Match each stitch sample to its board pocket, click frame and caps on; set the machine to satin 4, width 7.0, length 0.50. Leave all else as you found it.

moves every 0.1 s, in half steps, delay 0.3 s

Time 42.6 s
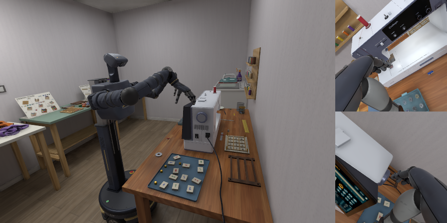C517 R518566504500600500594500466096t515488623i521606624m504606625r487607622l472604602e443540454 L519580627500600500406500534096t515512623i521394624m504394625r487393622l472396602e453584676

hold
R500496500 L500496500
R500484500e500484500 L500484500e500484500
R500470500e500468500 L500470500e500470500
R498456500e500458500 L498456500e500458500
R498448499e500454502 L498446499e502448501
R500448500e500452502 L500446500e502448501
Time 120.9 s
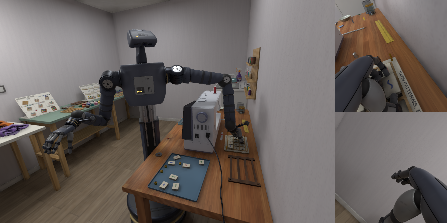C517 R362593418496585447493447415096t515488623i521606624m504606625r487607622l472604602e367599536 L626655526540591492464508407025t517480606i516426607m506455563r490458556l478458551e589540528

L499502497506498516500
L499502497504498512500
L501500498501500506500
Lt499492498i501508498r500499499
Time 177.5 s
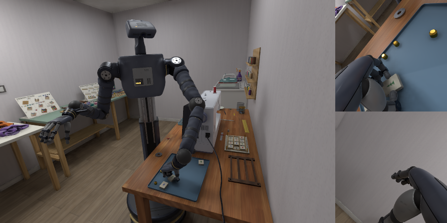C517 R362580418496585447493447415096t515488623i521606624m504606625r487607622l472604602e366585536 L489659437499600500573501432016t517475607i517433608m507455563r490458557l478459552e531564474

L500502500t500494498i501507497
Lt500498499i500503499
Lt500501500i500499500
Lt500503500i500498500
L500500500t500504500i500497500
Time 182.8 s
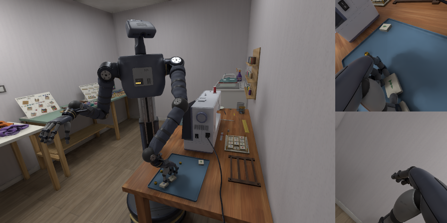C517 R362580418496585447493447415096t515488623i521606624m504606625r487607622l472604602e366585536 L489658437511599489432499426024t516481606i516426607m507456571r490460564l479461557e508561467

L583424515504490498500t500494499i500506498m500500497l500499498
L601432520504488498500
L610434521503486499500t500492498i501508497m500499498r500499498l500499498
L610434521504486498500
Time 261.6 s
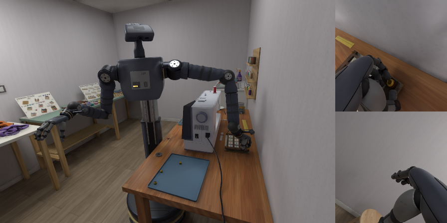C517 R343584434487585449479447418096t515488623i521606624m504606625r487607622l472604602e366590550 L618653491510599487422500437016t517474606i517431607m506456571r490459561l478460556e584531506

L455424474r500500502l501500501
L429428457r500500502
L411438444l501501501
L405446433502498501500r500501501
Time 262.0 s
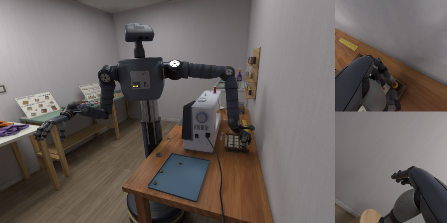C517 R343584434487585449479447418096t515488623i521606624m504606625r487607622l472604602e366590550 L617644490510599487422500437015t517474606i517431607m506456574r490459564l478460558e586524511

L407450428
L409454418503496503500
L411458414503494503500
L411462412503492503500
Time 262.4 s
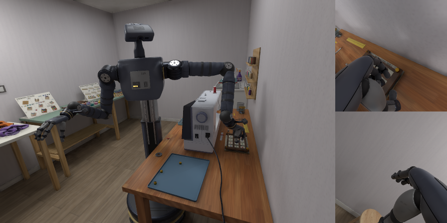C517 R343584434487585449479447418096t515488623i521606624m504606625r487607622l472604602e366590550 L597629478510599488423500436015t517474606i517431607m506456574r490460566l479461559e587521514

L409466413505492504500e477518416
L402474419505490504500e470518409
L395482431505490504500
L386498451506488507500
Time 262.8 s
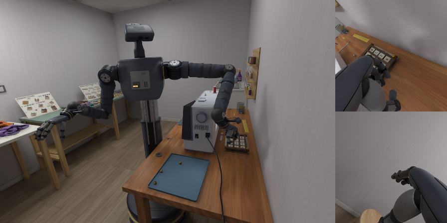C517 R343584434487585449479447418096t515488623i521606624m504606625r487607622l472604602e366590550 L581621462509599490425500433015t517474606i517431607m506456574r490460566l479461559e585524504

L382512467506486507500
L380528486506484507500
L381538499508484508500
L381542508507484509500
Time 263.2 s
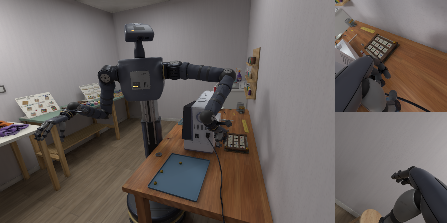C517 R343584434487585449479447418096t515488623i521606624m504606625r487607622l472604602e366590550 L555617447505600495432500427015t517474606i517431607m506456574r490460566l479461559e575531481

L383544513505484509500
L383546515505486509500
L384548518505486509500
L384548516504484511500
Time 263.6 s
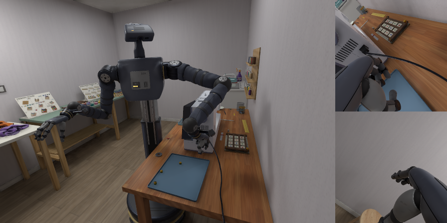C517 R343584434487585449479447418096t515488623i521606624m504606625r487607622l472604602e366590550 L533624446501600500440500420015t517474606i517431607m506456574r490460566l479461559e566538471

L384546516504484511500
L384546516505484509500e425544477
L384546516504484511500
L390546514502486510500
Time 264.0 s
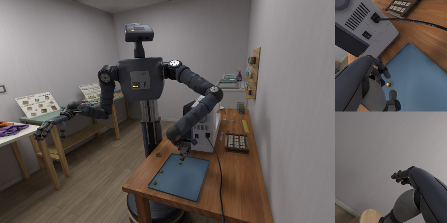C517 R343584434487585449479447418096t515488623i521606624m504606625r487607622l472604602e366590550 L508635450495600503449500414015t517474606i517431607m506456574r490460566l479461559e552549464

L403544513503488508500
L435546509502492505500
L467548506500494504500
L490532502
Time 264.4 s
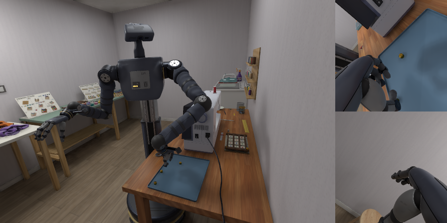C517 R343584434487585449479447418096t515488623i521606624m504606625r487607622l472604602e366590550 L480646453488599505460500408015t517474606i517431607m506456574r490460566l479461559e531562459

hold
hold
hold
L499516502
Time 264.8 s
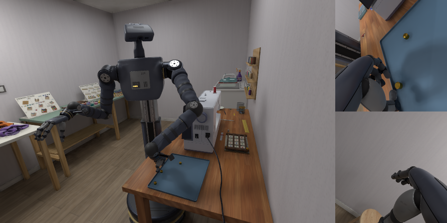C517 R343584434487585449479447418096t515488623i521606624m504606625r487607622l472604602e366590550 L473654454485599506464500407015t517474606i517431607m506456574r490460566l479461559e526565460

L499532502500502500500
L499532502
L500522500
hold
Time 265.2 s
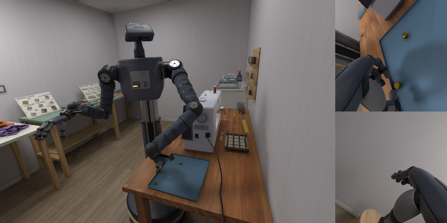C517 R343584434487585449479447418096t515488623i521606624m504606625r487607622l472604602e366590550 L473656454485599506464500407015t517474606i517431607m506456574r490460566l479461559e525567461

hold
L502500501
hold
hold
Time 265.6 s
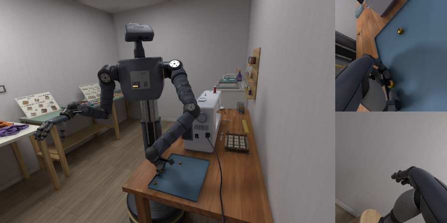C517 R343584434487585449479447418096t515488623i521606624m504606625r487607622l472604602e366590550 L473660454485599506463500407015t517474606i517431607m506456574r490460566l479461559e523568462

hold
Lt501492500i501508500
Lt501493500i500502500
Lt501490496i501509496m500500498r500499498l500500498
Lt500498500i500505500m500500501r500500501l500500501
Lt499496501i500504501m500500501r500500501l500500501
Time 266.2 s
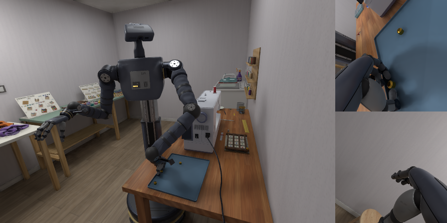C517 R343584434487585449479447418096t515488623i521606624m504606625r487607622l472604602e366590550 L473660455485599506463500407008t518469606i518436608m506456574r490460566l479461559e523568462

Lt500499499i501504499m500500501r500500501l500499500
Lt502489493i503512492m500500497r500500497l500500497
Lt503481486i504520485l501500497
L500488500i504518488m500500497r500500497l501500497
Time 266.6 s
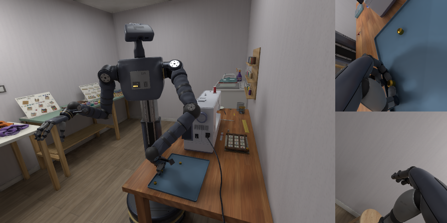C517 R343584434487585449479447418096t515488623i521606624m504606625r487607622l472604602e366590550 L473660454485599506463500407004t517466607i518439608m506457574r490460566l479461560e523568462

L500464500t503477486i503522486m500500497r500500497l501499497
L517444496m500500497
L549432493t504478486i505522486m500500497r500500497l500500498
L581434489t503480487i504520487m500500497r500499497l500500498
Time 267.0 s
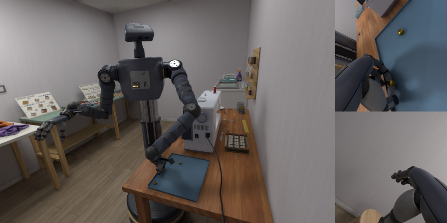C517 R343584434487585449479447418096t515488623i521606624m504606625r487607622l472604602e366590550 L473656455485599506463500407002t517465605i518440607m506456570r490460562l479460556e525567461

L604442486t504481488i504519488m500500497l500500498
L617448485t503483489i504517489m500500497r500499498l500499498
L620450484t503484490i504516490m500500497r500499498
L619450481t502484491i503516491m500499498l500499499
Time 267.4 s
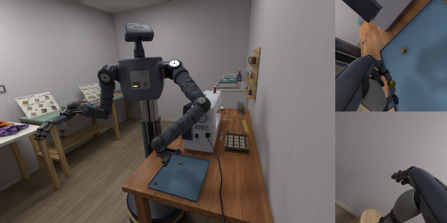C517 R343584434487585449479447418096t515488623i521606624m504606625r487607622l472604602e366590550 L489643452485599505463499407002t517466606i518440607m506456566r490459559l479460553e542558462

L620452484t502485491i503515491r500499499l500499499
L620452484m500499499r499499499
L620452484
L620450484
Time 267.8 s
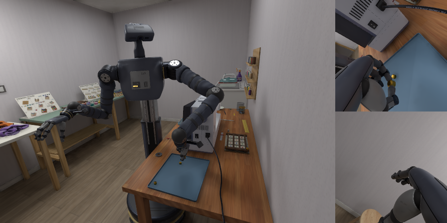C517 R343584434487585449479447418096t515488623i521606624m504606625r487607622l472604602e366590550 L514632449485599506463500407003t517466606i519440608m506456563r490458557l478459551e560547469

L620452484t503486492r500499499
L620456495i501514491
L622464509
L620480534
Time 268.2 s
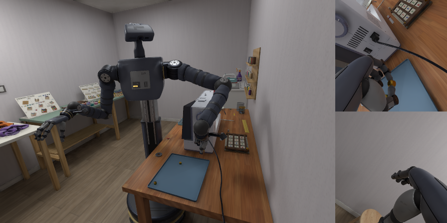C517 R343584434487585449479447418096t515488623i521606624m504606625r487607622l472604602e366590550 L540622446485599506463500407003t517466606i520440608m506455563r490458556l478458551e571537478

L611498561
L595516584
L578530597
L564538606
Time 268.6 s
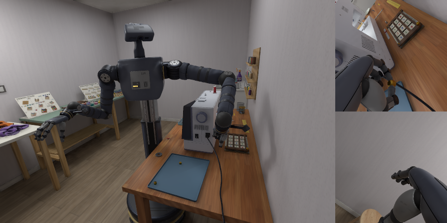C517 R343584434487585449479447418096t515488623i521606624m504606625r487607622l472604602e366590550 L565617453485599506463500407003t518466606i520440607m506455563r490457556l478458551e580530491

L558542608
L551546609
L543550612
L532554609
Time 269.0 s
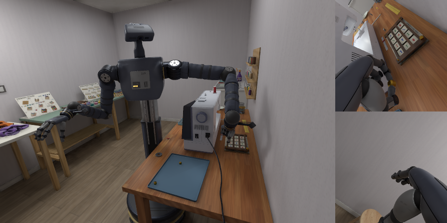C517 R343584434487585449479447418096t515488623i521606624m504606625r487607622l472604602e366590550 L580625474485599506463500407003t518466606i520440607m506455563r490457556l478458551e585525506

L521556603
L512558579
L507558544
L503546514
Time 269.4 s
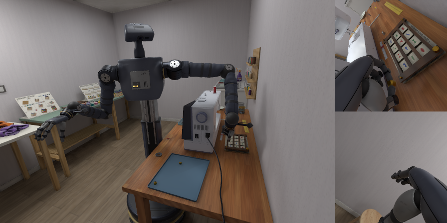C517 R343584434487585449479447418096t515488623i521606624m504606625r487607622l472604602e366590550 L587635495485599506463500407003t518466606i520440607m506455563r490457556l478458551e587523513

L499522502t504485492i501515491
L500504500
hold
hold
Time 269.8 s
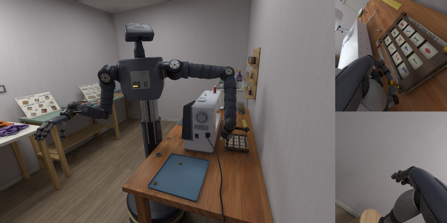C517 R343584434487585449479447418096t515488623i521606624m504606625r487607622l472604602e366590550 L588646503485599506463500407003t518466606i520440607m506455563r490457556l478458551e586527511

L496502500498500499500
L493508501499500497500
L494512504499500497500
L497514501
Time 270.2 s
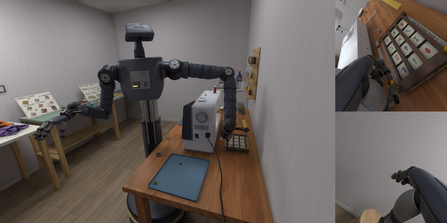C517 R343584434487585449479447418096t515488623i521606624m504606625r487607622l472604602e366590550 L588646503485599506463500407003t518466606i520441608m506455563r490457556l478458551e586527511

L500514500e496506483
L500516500e496510485
L499514497e497510492
L499514502e497510492
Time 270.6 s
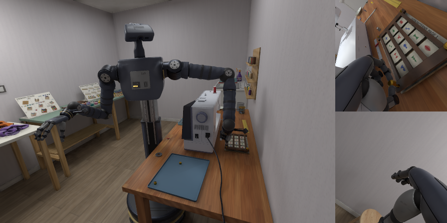C517 R343584434487585449479447418096t515488623i521606624m504606625r487607622l472604602e366590550 L587648504487599505463500407003t518466606i520441608m506455563r490457556l478458551e586528510

hold
hold
hold
Lt504484492i501516490
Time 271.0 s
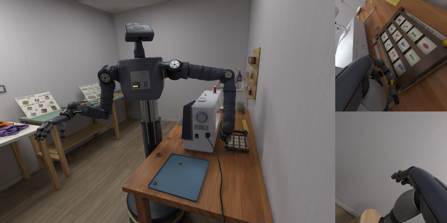C517 R342584434487585449479447418096t515488623i521606624m504606625r487607622l472604602e366590550 L587651504487599505463500407003t518466606i520440607m506455563r490457556l478458551e585530508

L500504500
L500496500
L500486500
L500478500
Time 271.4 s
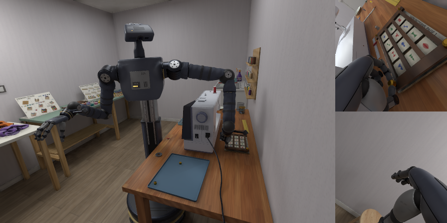C517 R342584434487585449479447418096t515488623i521606624m504606625r487607622l472604602e366590550 L587651504487599505463500407003t518466606i520440607m506455563r490457556l478458551e585530508

L500474500
L503478499
L508484497
L505492498
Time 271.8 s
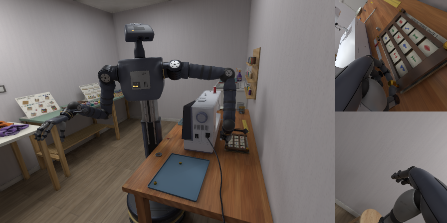C517 R343584434487585449479447418096t515488623i521606624m504606625r487607622l472604602e366590550 L587647504487599505463500407003t519466606i519441607m506455563r490457556l478458551e586527510

hold
hold
hold
L495506502t504485492i502515491
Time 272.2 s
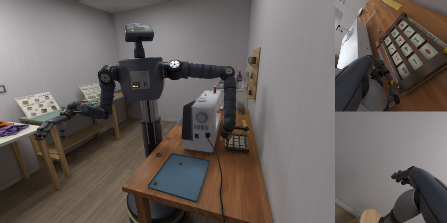C517 R343584434487585449479447418096t515488623i521606624m504606625r487607622l472604602e366590550 L588645503487599505463500407003t519466606i519441607m506455563r490457556l478458551e586526511

L490514502502500501500
L493516501
L498514499
L500516500
L500516500
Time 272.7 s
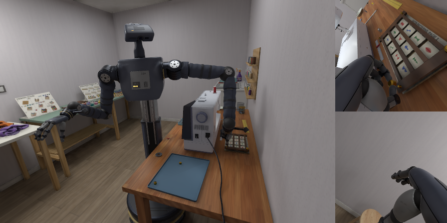C517 R343584434487585449479447418096t515488623i521606624m504606625r487607622l472604602e366590550 L587647504486599506463500407003t521466606i518441608m506455563r490457556l478458551e586528510

L498516499t500486493i503514491
L500514500
hold
Lt500485492i503515490
